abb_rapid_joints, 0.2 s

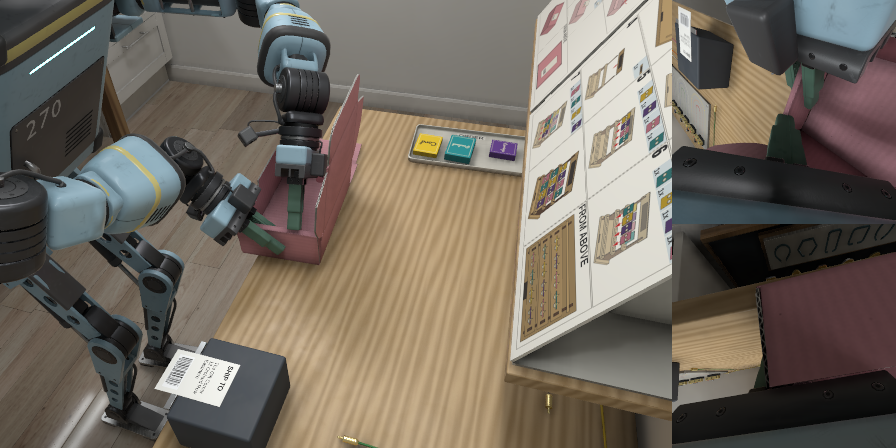R joints 119 29 -116 118 28 -75 -73, 549 -104 36, 76 2 -65, -3 100 0, 9. L joints 116 11 -100 73 -69 46 -120, 578 -94 81, 7 -61 -79, -8 78 -61, 0. Torso joints 413. Base. Camera 837 -690 682, -22 69 -69, 96 27 -3
T_ROB_R: MoveAbsJ [118.7,29.3,-116.1,118.4,28.0,-74.5,-72.8], vmax, fine, tool0;
T_ROB_R: g_MoveTo 9.0;
T_ROB_L: MoveAbsJ [116.4,11.0,-99.7,73.2,-69.1,46.3,-120.0], vmax, fine, tool0;
T_ROB_L: g_MoveTo 0.0;
Set_torso [412.6];
Set_base [0.0,0.0,0.0];

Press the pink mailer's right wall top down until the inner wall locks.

T_ROB_R: MoveAbsJ [118.7,29.4,-116.6,119.1,25.7,-75.2,-72.3], vmax, fine, tool0;
T_ROB_R: g_MoveTo 19.0;
T_ROB_L: MoveAbsJ [115.9,10.2,-100.5,72.7,-69.6,46.4,-119.9], vmax, fine, tool0;
Set_base [0.0,-0.1,0.0];
